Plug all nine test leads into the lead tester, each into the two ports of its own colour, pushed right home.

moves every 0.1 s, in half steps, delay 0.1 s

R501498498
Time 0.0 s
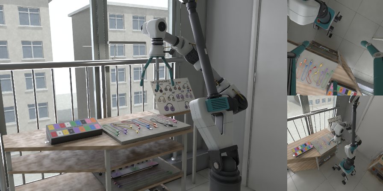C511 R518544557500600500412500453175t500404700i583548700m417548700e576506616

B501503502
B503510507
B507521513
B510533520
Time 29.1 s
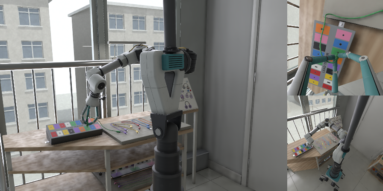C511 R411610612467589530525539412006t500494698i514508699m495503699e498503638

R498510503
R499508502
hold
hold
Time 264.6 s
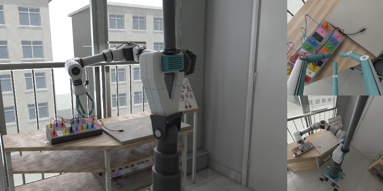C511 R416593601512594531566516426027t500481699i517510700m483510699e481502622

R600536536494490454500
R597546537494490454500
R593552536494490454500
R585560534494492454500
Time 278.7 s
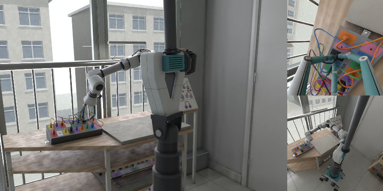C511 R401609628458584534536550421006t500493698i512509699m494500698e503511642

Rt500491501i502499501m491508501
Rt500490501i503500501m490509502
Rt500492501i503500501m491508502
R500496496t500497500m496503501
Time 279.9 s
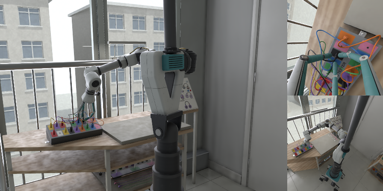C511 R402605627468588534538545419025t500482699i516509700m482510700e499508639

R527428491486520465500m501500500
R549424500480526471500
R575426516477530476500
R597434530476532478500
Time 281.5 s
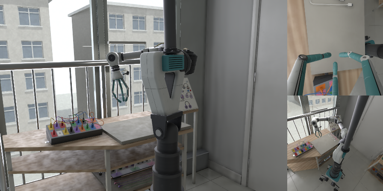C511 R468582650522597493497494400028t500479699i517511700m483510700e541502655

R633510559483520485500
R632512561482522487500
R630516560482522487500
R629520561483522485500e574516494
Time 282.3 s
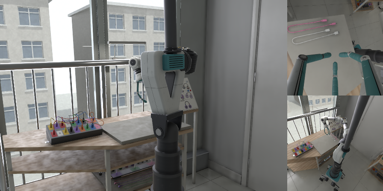C511 R511588669532589468470477407028t500479699i517511700m483510700e569509656

R615548553480528483500
R602550544482524484500
R581550532486518489500
R558546520493510493500
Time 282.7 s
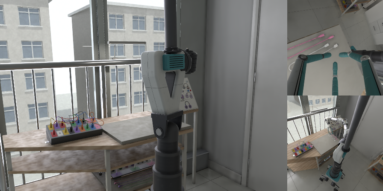C511 R531595678534581452453470417028t500479699i517511700m483510700e572514655

R535536508
R519524500
hold
hold
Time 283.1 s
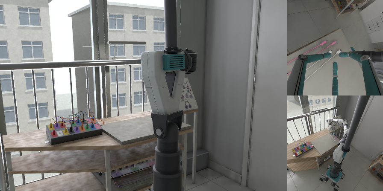C511 R538602681534578448449469420028t500479699i517511700m483510700e572518655

hold
hold
R503508492
R506522487500502500500
R511546479
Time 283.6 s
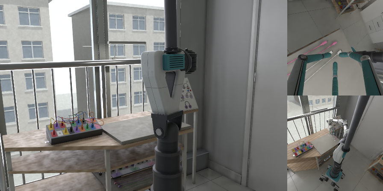C511 R539603681534578448449469420028t500479699i517511700m483510700e573518655

R516564475
R516568475
R512562477
R507544485
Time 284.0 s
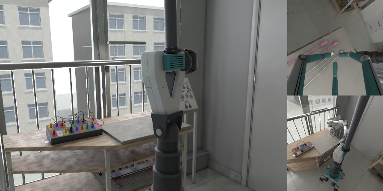C511 R541612677534578447448469420028t500479699i517511700m483510700e574521655

R504528490
hold
R500504496
hold
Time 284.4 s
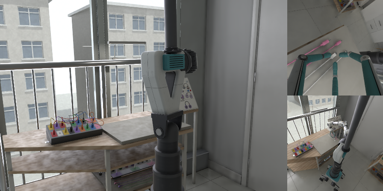C511 R542618676534578447448469420028t500479699i517511700m483510700e574524655

hold
hold
R503504492492500495500t500502500i498498500m502499500
R505512489483500489500i496497499m505497499
R504522486480500487500t500504499i494496498m506496498
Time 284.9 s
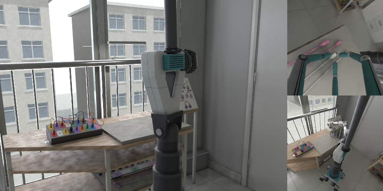C511 R542619676534578447448468421027t500480699i517510700m483510700e574524655

R504528486484500488500t500501500i499499500m502499500
R506526487490500494500i502501501m498501501
R505522489m497502501
R504514493498500499500
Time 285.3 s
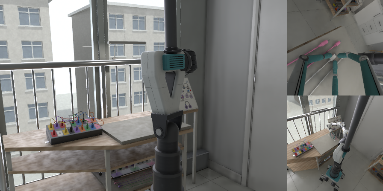C511 R543623674539570439446464424020t500482699i514508699m487508699e565530655

hold
R500500496
Rt500501501i497499500m503498500
Rt500503501i496498500m504497500
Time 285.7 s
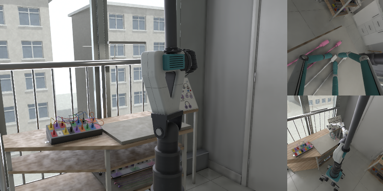C511 R543624673539569439445464424022t500483699i515509700m485509700e564531655

Rt500504501i495498500m504497500
Rt500505500i496498500m504498500
Rt500502499i497498499m503498499
Rt500503498i496497498m506496497
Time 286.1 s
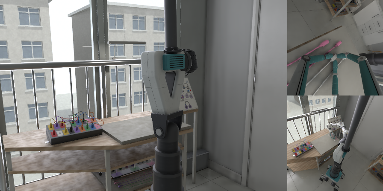C511 R543624673539569439446464424014t500486700i510506700m488507700e564531655

Rt500505498i495497498m507494497
Rm505495498
hold
Rm504494498
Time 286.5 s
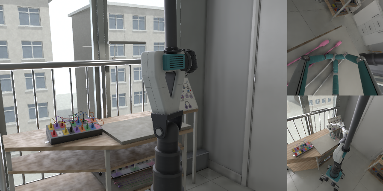C511 R543625673539569439446464424008t500487699i505503698m491507699e564531655

hold
hold
R494490491500498500500
R485482486500492500500e491488504
R469472474500482500500
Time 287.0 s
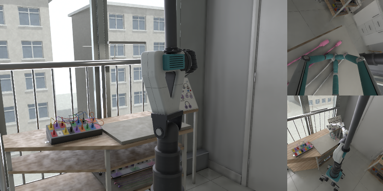C511 R543624673539569439446464424007t500487699i505503697m491507699e564530655

R452466463500472500500
R435466450500462500500m503493498
R422470440501454498500
R408476431500452500500
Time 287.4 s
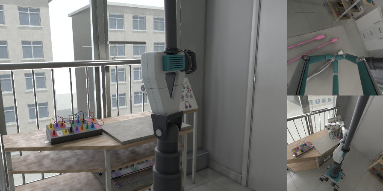C511 R537620669547569445456464418008t500487699i505503697m491507699e563527656

R401480424500450500500
R393482419500450500500
R387484413500450500500
R382486410500452500500e384496489
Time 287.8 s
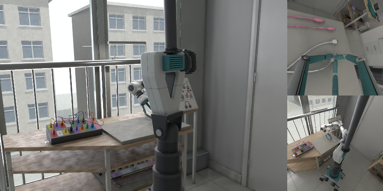C511 R523617658561569460481464409008t500487699i505503697m490507699e552524657

R381490407500454500500
R380492404500454500500
R380496404500454500500
R382498406500454500500
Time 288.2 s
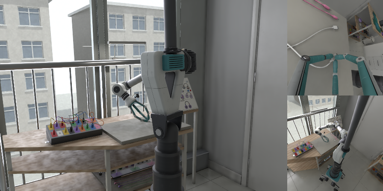C511 R504615645569569478506464407008t500487699i505503697m490507699e532524654

R382500406500454500500
R383500404500454500500e360498434
R383502404499454502500e357488423
R387504406499452502500
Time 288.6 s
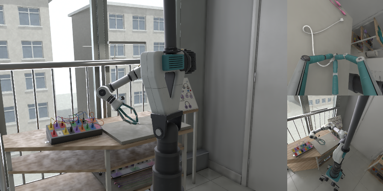C511 R485616631573568497530464412008t500487699i505503697m490507699e510525646

R392506409500450500500
R400510414500450500500
R409512420502450501500
R418514428502452501500
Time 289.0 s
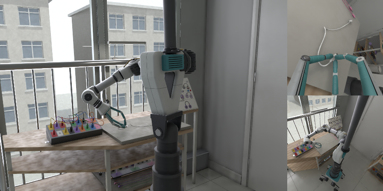C511 R465617616571568519556463425008t500487699i505503697m490507699e485525627

R430516435501454503500
R441518447499462502500
R455520458500472500500
R469518471500484500500
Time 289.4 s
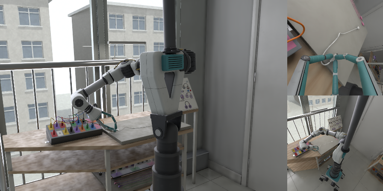C511 R454620608564568535571464440008t500487699i505503697m490507699e477526617

R480516483
hold
hold
hold
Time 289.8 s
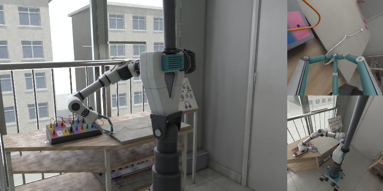C511 R449623605562568539575463445008t500487699i505503697m490507699e474528611

hold
hold
hold
hold
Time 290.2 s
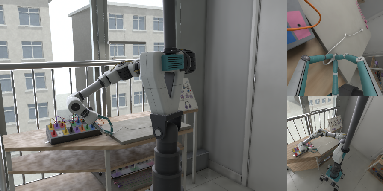C511 R449623605562568539575464445008t500487699i505503697m490507699e474528611

R499504497500508500500
R498510499500516500500t500505499m505493498
R498514499
R498512499503510499500t500504499m504495498
R496508495516504501500t500501499m501498499
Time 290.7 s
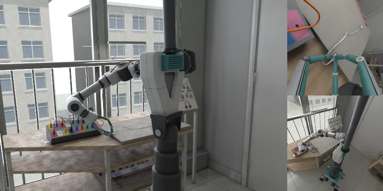C511 R449625604564568535572463441008t500487699i505503697m490507700e474530611

R496506491529502502500t500499500i501500500m499500500
R497510489543502503500t500498500i501501500m499500500
R498512487547502503500t500498500i502501500m499500500
R499514490550504503500i501501500
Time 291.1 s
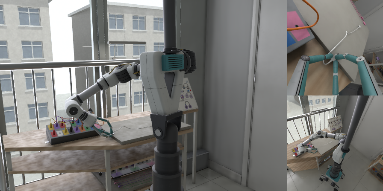C511 R449626604564564542571472435010t500485699i506503697m489508700e471532606

R501512491547504503500
R500506493536504503500i497500499
Rt500502500i495499499
R501500498i494500499
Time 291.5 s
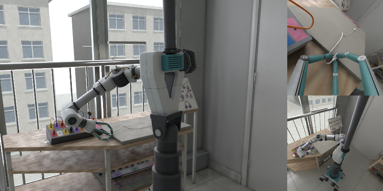C511 R448627604564552556569491428015t500484699i511504698m488508700e467537595

Ri493499499
Ri493499498
Rt500502501i499502501m502498500
Rt500504501i501502501m504497500
Rt500501500m504497500
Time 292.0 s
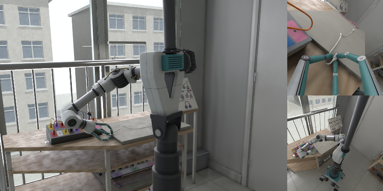C511 R448627604564551557569494428013t500487700i511505699m489507700e467538594

Rt500503499i496499499m503497499
Rt500507497i490495496m507495496
Rt500508497i488494496m509495496
Rt500508497i487494495m510494495
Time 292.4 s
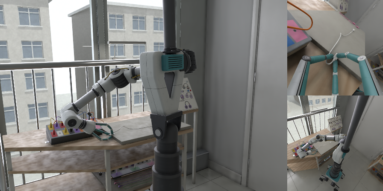C511 R448627604564551557569494428010t500488699i511505699m490506699e467538594

Rt500508497i485494495m511494495
Rt500509497i484493494m513493495
Ri485494495
hold
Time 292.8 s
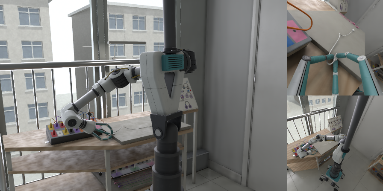C511 R448627604564551557569494428009t500490698i511504699m491506699e467538594

hold
R499486497t500510496i480491492m515492493
R497470498498500503500
R491442499495498511500m516491493
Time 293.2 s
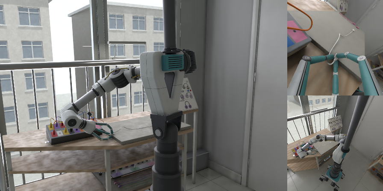C511 R448626604564551557569494428007t500491698i510504699m492506699e467537594

R486420500493498519500t500507498i484494494m513493495
R478406501490498531500t500504499i486496495m510495496
R472404499486498538500t500505499i485496494m510494496
R465406499485498543500i486496495
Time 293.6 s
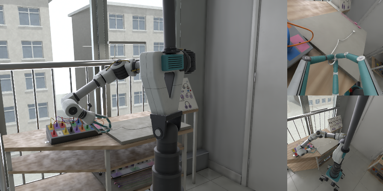C511 R445615604557560556571499429006t500491698i509503699m492506698e468526602

R461410499485498543500i485496494
R452416501484496544500m510495496
R447422502484496544500
R440428502483496543500t501505498
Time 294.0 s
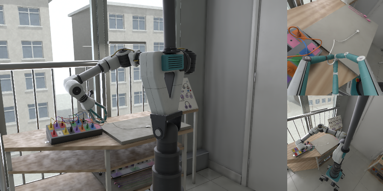C511 R437602604539577550571510430006t500491698i509504699m492506698e474510613

R437432503483498543500
R432438503483498543500
R430446503484496544500
R429454505484496544500
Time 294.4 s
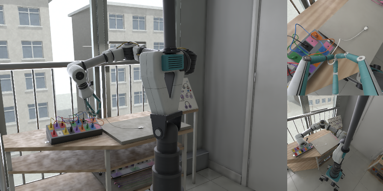C511 R425592604517589542568520430006t500491698i509504699m492506698e481500621

R426460506484496544500
R426468508484496544500t501504499i484496494e541488537
R426476508484496544500
R428486510484496544500
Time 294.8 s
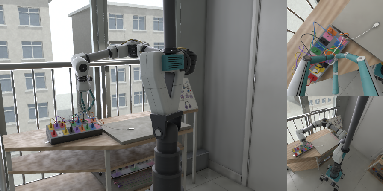C511 R412587605494594534563530429006t500491698i509504699m492506698e487496627

R430494511483496546500
R433504513483496546500t500507498i489495496m510493496
R435514514484496544500
R433528517487498539500
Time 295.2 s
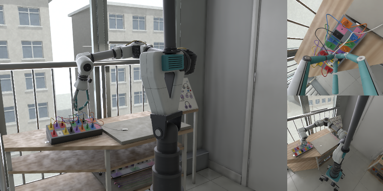C511 R397586607467591523555539426006t500491698i509503699m492506698e495500635

R432542519491498530500
R433558520495498520500
R441566520
R456564517
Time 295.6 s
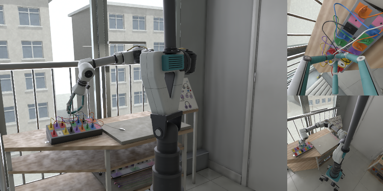C511 R386593609455587519550542425006t500491698i509504699m492506698e496506636

R472552515
R485536509
R492522505
R497510501
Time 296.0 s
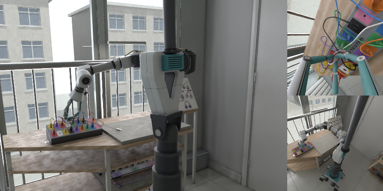C511 R381602612454587519550543425006t500491698i509504699m492506698e493513634

hold
hold
hold
hold
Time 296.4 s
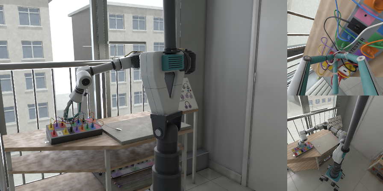C511 R381603612454587519550543425006t500491698i509504699m492506698e492514634

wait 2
R499504497503504499500
R497510498507506497500
R495516497510510495500
R495518497511510493500e467496470
R498512503
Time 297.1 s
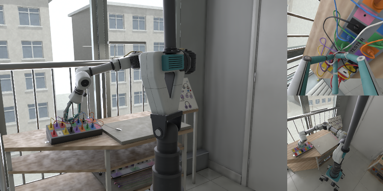C511 R381604613455587522549544425006t500491698i509504699m492506698e490514632

R503506507507504497500
R504500509
hold
R502498501
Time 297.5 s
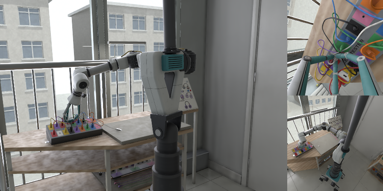C511 R381606614458587527547546425006t500491698i509504699m492506698e488513630

hold
hold
R501500498
R501502498
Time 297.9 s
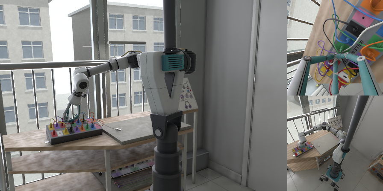C511 R381606614458587527547547425006t500491698i509504699m492506698e488513630

R500506500501500503500
R500508500
R500510500
R500510500t500508497i487494495m512492495
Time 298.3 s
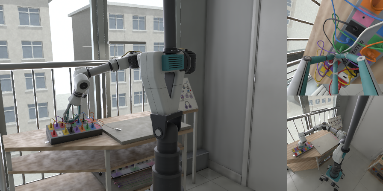C511 R381607615457586528547547425006t500491698i509503699m492505698e488514630

Rt500510496i485493494m514492494
Rt500511496i483492493m516491493
hold
hold
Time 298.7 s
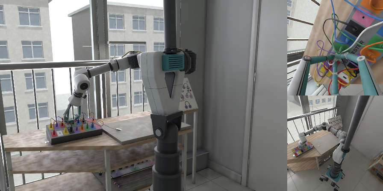C511 R381607615457586528547547425005t500492698i509503698m492504698e488514630

R499508502t500515494i477489490m522488490
R498512503t500517493i476488489m523487489
R497516505
R497520505m523487489
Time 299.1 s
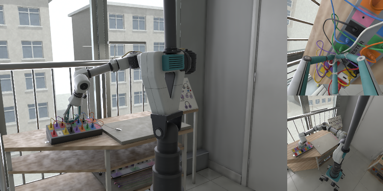C511 R381608615457586528547547425004t500493697i509503698m492504698e488514630

R497522505
R498524503
hold
hold
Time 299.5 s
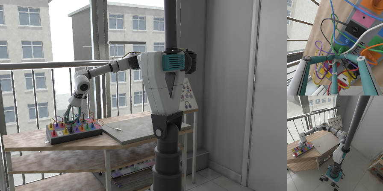C511 R381609616457586528546548425003t500493697i508503697m492503698e488515630

hold
hold
R500506500
R501498498500500500500t500516494
R502496497t500510496i484492493m516493493
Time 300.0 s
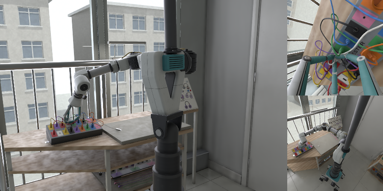C511 R381609616457586528547547425003t500493697i508503698m492503698e488515630

Rt500498500i497500499m503500499
Rt500490502i507505501m494505501
Rt500490503i508506502m492506502
Rt500490502i508507502m492507501
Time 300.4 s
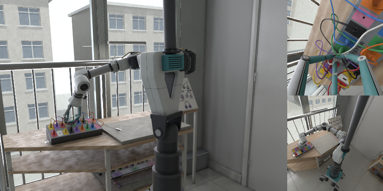C511 R381609615457586528546547425013t500486698i511505698m489506698e488515630

R499498497t500494501i506505502m496503501
R499496497i505503501m500501500
R500492496m501499500
R500488496500502496500m501499500
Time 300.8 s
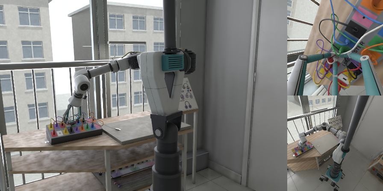C511 R381608615457586528546548425027t500480700i517511700m483510700e488515631

R500482493499504490500t500500501
R498474492501508479500i501500501
R496466488500510469500t500497500i504502501m497502500
R498452485500512462500t500498499
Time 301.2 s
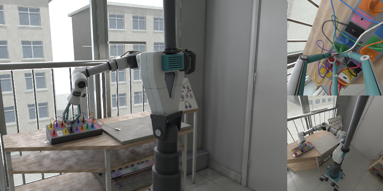C511 R381606615463588529547544424028t500479701i519511700m484509700e487514629

R503440480499512460500i501500499
R517426480497508460500i499499499
R533416481495506459500i498499499
R556414490490504459500
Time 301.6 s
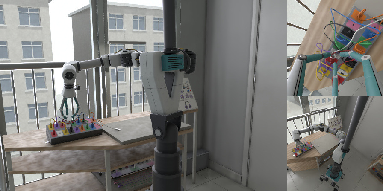C511 R384597613486594530552533421032t500478700i520512700m481511700e478510619

R575420500488504455500
R597438511486502454500
R609454521486502454500
R620476527487502457500
